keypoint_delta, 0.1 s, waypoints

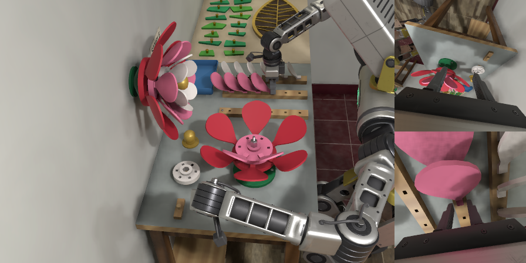R 193 1046 1309, 5 100 -1, 16 0 99, 31. L -28 871 647, 8 83 56, -99 0 15, 60. Base. Camera 1086, -7 69 72, 100 10 0

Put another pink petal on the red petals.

R500509500 L499499500502501501502501499 B500500500
